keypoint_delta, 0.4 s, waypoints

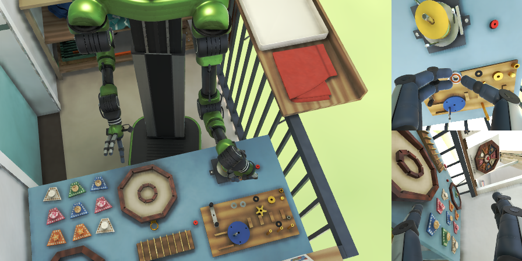R -304 1521 634, 6 15 -99, -26 -95 -16, 126, tips 0 -75 146, 12 74 147, -12 74 147. L 246 1553 547, 1 100 -1, 100 -1 -8, 13, tips 0 15 129, 12 -15 130, -12 -14 131. Base. Camera 1674, 3 89 45, 100 -3 0

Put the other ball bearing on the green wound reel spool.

R500500500t500500500i500500500m500500500 L455485584494501500504501504t500499499i500501499m500501499 B500500500
